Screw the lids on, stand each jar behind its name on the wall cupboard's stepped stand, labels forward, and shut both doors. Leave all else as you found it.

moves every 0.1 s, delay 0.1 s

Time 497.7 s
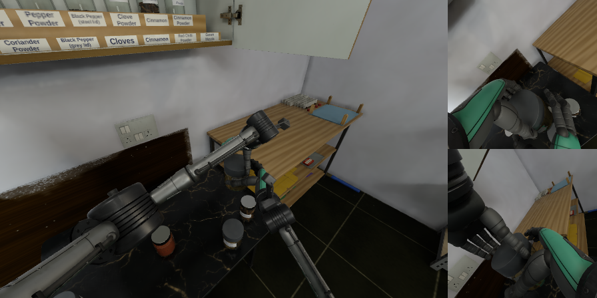C536 R515609364426525563565500576096t516480618i521614619m504614621r487615617l472612597e567612238 L516600366499600500550500413084t515505625i521406625m504405625r488409622l472411609e459572297 E500536

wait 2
R500499499
hold
Rt500504503i500495503m500494503r500495503l500495504
Rt499510505i500490505m500489504r500489505l501490507
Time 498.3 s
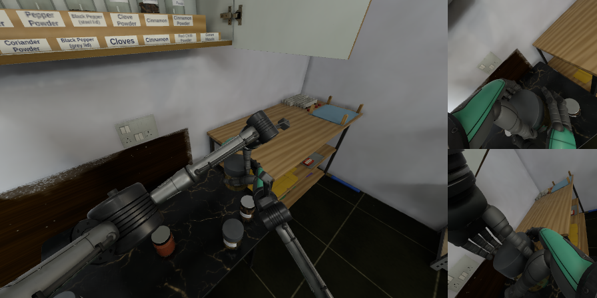C536 R514608365426525563565500576096t516480618i521614619m504614621r487615617l472612597e567612240 L516600366499600500550500413084t515505625i521406625m504405625r488409622l472411609e459572297 E500536

Rt500512505i500489505m500488504r500488504
Rt500511503i500489503m500490502r500489502l501490505
Ri500492502m500490501r500489500l500491504
Rt500494498i500490500m500488500r500488500l500493503
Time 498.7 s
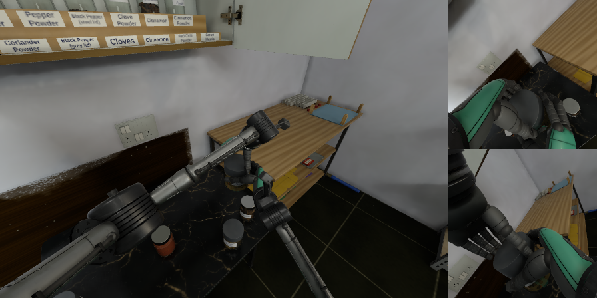C536 R514608365426525563565500576095t515492624i521602625m504601625r487602622l473600604e567612240 L516600366500600500550500413084t515505625i521406625m504405625r488409622l472411609e459572297 E500536

Rt500491497i500499500m500495500r500495500l500500501 Lt501457500i498532498
Rt499512502i500495501m500499500r500499500l500499501
Rt500532504i499486502m500494500r501496500
Rt502546500i499476501m500489499r501494500
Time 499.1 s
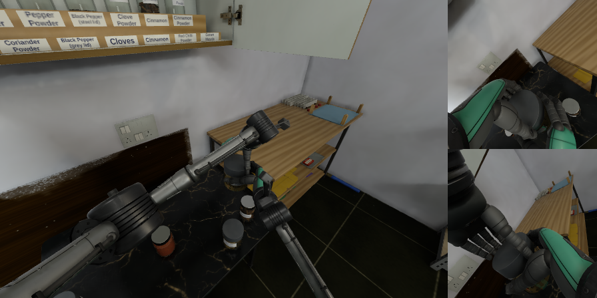C536 R515609365426525563565500576091t515489623i521595626m504595625r487594622l473595607e567612240 L516600366499600500550500413084t514505625i521406625m504405625r488409622l472411609e459572297 E500536

Rm500487499r501492500
Rt502548500i499471498m501480498r500491501l500497501
Rt502547500l500494502
Rt502548500i499473498
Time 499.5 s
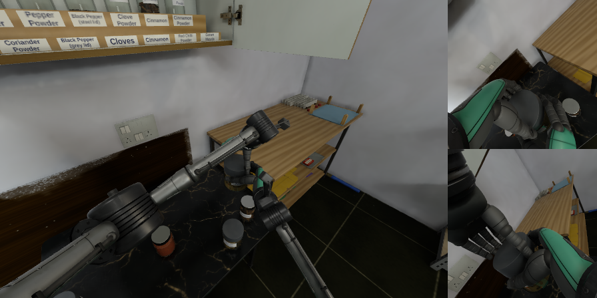C536 R514608365426525563565499576085t515494624i521592626m504594625r487594622l473592608e567612240 L516600366499600500550500413084t514505625i521406625m504405625r488409622l472411609e459572297 E500536

Rm501482498r501493500
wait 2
B500500502
Rt499549499r501492500l500498501 B500502509
B499503520
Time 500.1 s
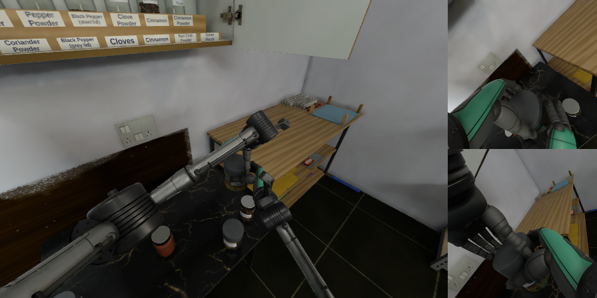C536 R515608365426525562564500577085t516493624i521592626m504594626r487594622l472589609e567612240 L516600366499600500550500413084t514505625i521406625m504405625r488409622l472411609e459572297 E500536

Lt503457500 B498505532
Rl501500500 B498507542
B498509551
B497509559
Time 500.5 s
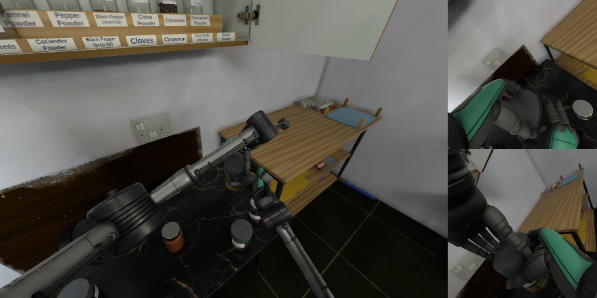C536 R514609365426525562564500577085t516493624i521592626m504594626r487594622l473588609e567612240 L516600366499600500550500413084t514505625i521406625m504405625r488409622l472411609e459572297 E500536

B496510567
Rt498548499i500473498l500499500 B496511573
B496513578
B496513581
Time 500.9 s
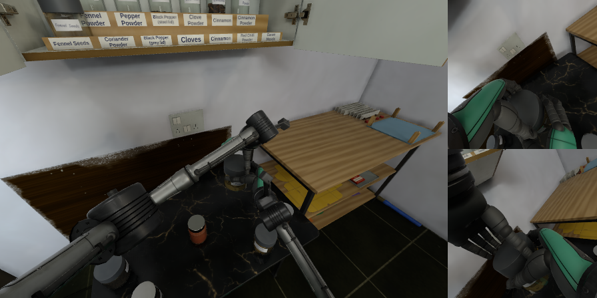C536 R514609365426525562564500577085t516493624i521592626m504594625r487594622l473589609e567612240 L516600366499600500550500413084t514505625i521406625m504405625r488409622l472411609e459572297 E500536

Rl500497501 B496513583
B496513584
Lt504457500i497532497 B496513583
B496513581
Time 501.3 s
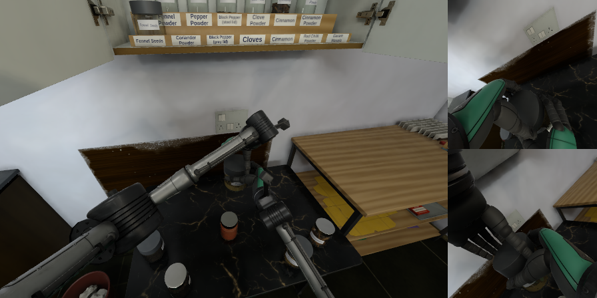C536 R515609365426526562564500577085t516493624i522592625m504594625r487594622l473588609e567612239 L516600366500600500550500413084t514505625i521406625m504405625r488409622l472411609e459572297 E500536

Rl500499500 B496512576
L500498499500499500500 B496511571
B497510564
Rt498548500l500497501 B497509557
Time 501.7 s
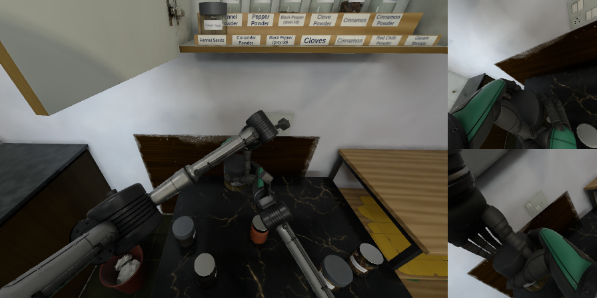C536 R515609365426525562564500577085t516493624i522592625m504594625r487594622l473589609e568612240 L516600366500600500550500413084t515505625i520406625m503405625r488409622l472411609e459573297 E500536

B498508548
L501499500 B498506538
B499504527
B499502516
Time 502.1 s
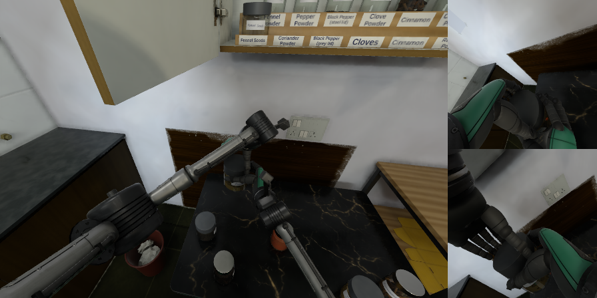C536 R515608365426525562564500577085t515493624i522592625m504594626r488594622l473588609e567612241 L516600366500600500550500413084t515505625i520406625m503405625r487409622l472411609e458573297 E500536

B501501506
B508499501
Rt498547500l500499500 B517496500
B523495500
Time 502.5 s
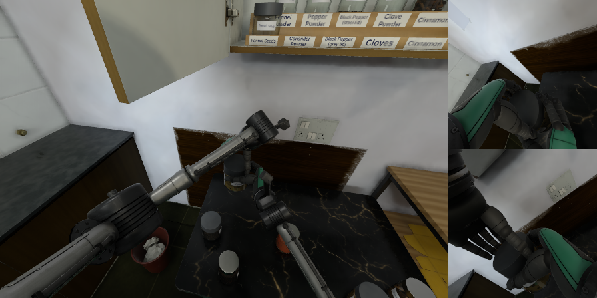C536 R515608365426525562564500577085t515493624i522592625m504594626r488594622l473588609e568612241 L516600366500600500550500413084t515505625i520406625m503405625r487409622l472411609e459573298 E500536

B522495500
Rl500497501 B516497500
hold
hold
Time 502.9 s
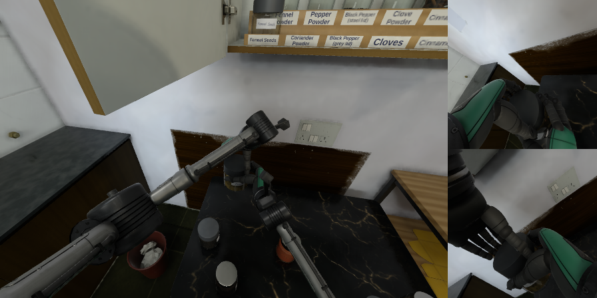C537 R514609364426526562564501577085t515493624i522592625m504594626r488594622l473589609e567612238 L516601365500600499550500413084t515505625i520406625m503405625r487409622l472411609e459572295 E500536

hold
hold
hold
hold
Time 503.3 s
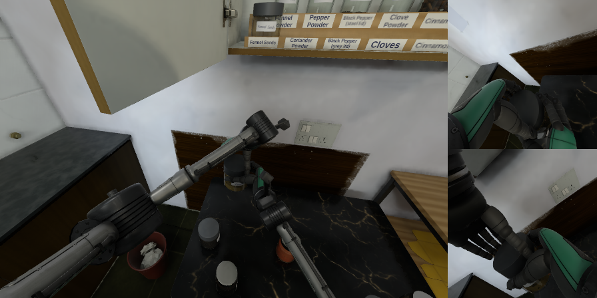C536 R515608366426525562564500577085t515493624i522592625m504594626r488594622l473588609e568612241 L516600366500600501550501413084t515505625i520406625m503405625r487409622l472411609e459573299 E500535

hold
hold
hold
hold
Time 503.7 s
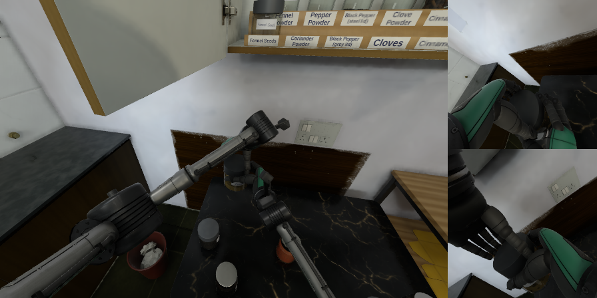C536 R514609365426526562564500577085t515493624i522592625m504594626r488594622l473588609e568612239 L516601366500600500550500413084t515505625i520406625m503405625r487409622l472411609e459573297 E500536

R500500500500500500500 L500500500500500500500t503464502i499527499m501512500r502506500
L500500501t501485502i499511500m500505500r501503500
L500499500t499500500i500499500m500499500r500499500e498496502
Rt499546500r500492501l501498500 Lt500501500l500499500
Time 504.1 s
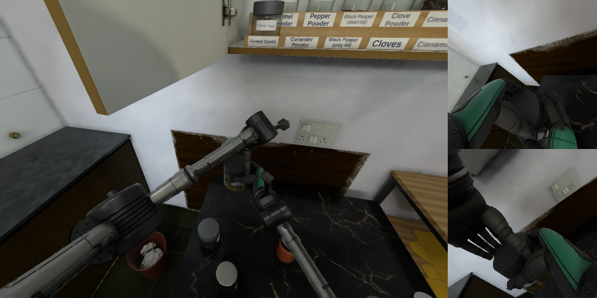C536 R515609365426526562564500577085t515493624i522592625m504594626r488594622l473588609e568612240 L516601366500600500549500413085t515506625i521406625m503405626r487409622l472411609e459573297 E500536

L500497499t500501500i499499500m500498500r500498500l500498500
Lt500501500i499499500m500498500r500498500l500497499
Rm500482498r500493500l500497501 Lt500503499i500496500m500495500r500495500l500496498
Lt501510495i500487498m501489499r501486499l499487494
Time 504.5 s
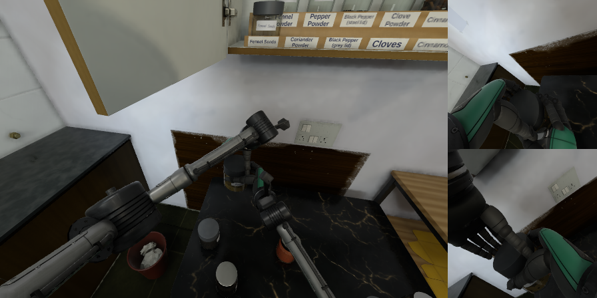C536 R515609365426526562564500577085t515493624i522592625m504594626r487594622l473588609e568612240 L516600366500600500550500413090t514508624i520403625m503402625r487407622l473409609e459572298 E500536

Lt501519490i501484495m501486496r500482496l499481489
Lt498519489i501490496r500486496
Lt499518489i501496497
Lt499518489i500498498
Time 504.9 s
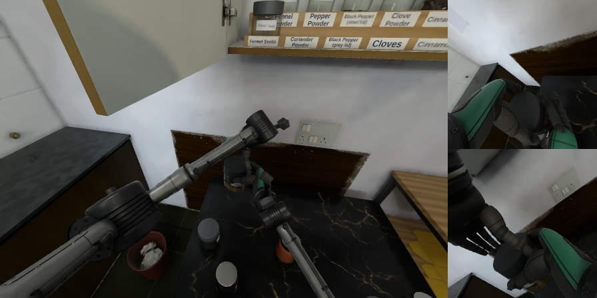C536 R515609365426526562564500577085t514492624i521591625m504594625r487594622l473588609e568612240 L516600366499600501550501413096t516516620i521390622m504388622r487389619l472394601e458572298 E500536

Rt501545501r500492500 Lt498520489i500497498l500497498
Lt496521488i500497498
Lt495521486i500496497l499497498
Lt493518487
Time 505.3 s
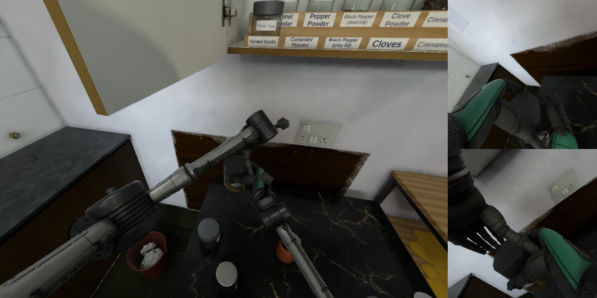C536 R515609365426525562564500576085t514492624i521591625m504594625r487594622l473588609e567612239 L516600367499600501551501414096t521525617i521391623m504387622r487387618l472391599e459571298 E500536

Lt493510491i500496497
Lt493508493
Lt497507494
Lt494507494i501496497
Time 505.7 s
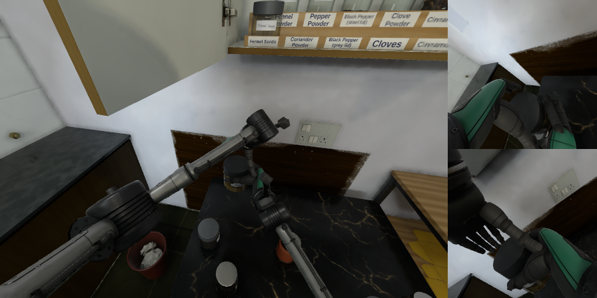C536 R514609365426525563565500576085t514492624i521591625m504594625r487594622l473588609e567612239 L516600366500600500550500414096t517536609i520391623m504387622r487387618l472389598e459571298 E500536

Li501496497
Lt495507494
Lt494506494i500496497
Lt493505494i500496497
Lt493506495
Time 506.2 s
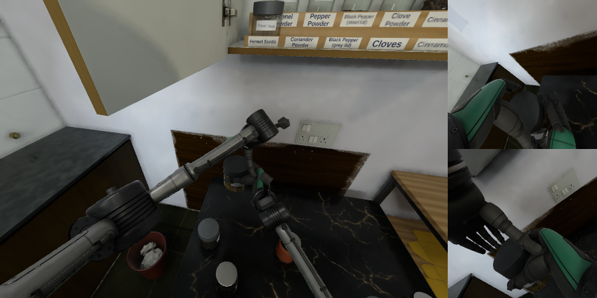C536 R514609365426525563565500576085t514492624i521591625m504594625r487594622l473588609e567612239 L516600366500600500550500414096t513537608i521391623m504387622r487387618l472389598e459571298 E500536

Rt502544501l499497501 Lt496506495i500496497
Lt498505495
Lt493505494
Lt496505494i500496497
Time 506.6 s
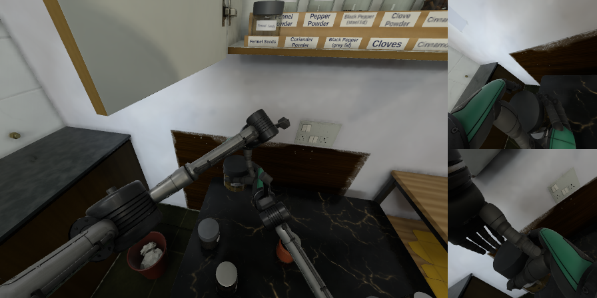C536 R514609365426525562564500576085t515492624i521591625m504593625r487593622l472588610e567612240 L516600366500600500550500413096t510536607i521391623m504387622r487387618l472389598e459571298 E500536

Rr501492501l501499500 Lt499505495i500496498
Lt502505495
Lt500505496
Rr500493500l500497501 Lt501505496
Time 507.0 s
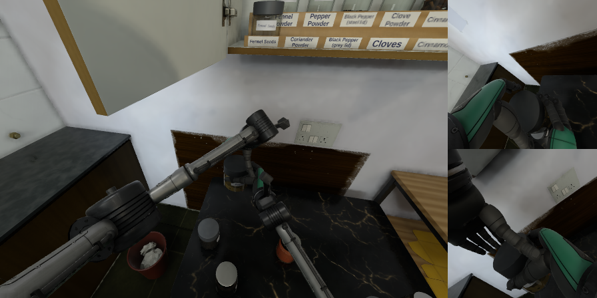C536 R515609365426525562564500577085t515492624i521591625m504593625r487593622l473588609e567612240 L516600366500600500550500413096t510537606i521391623m504387622r487387618l472389598e459572298 E500536

Lt503505496
Lt503504496
R500498499l500499500 Lt501504496
Lt503504496
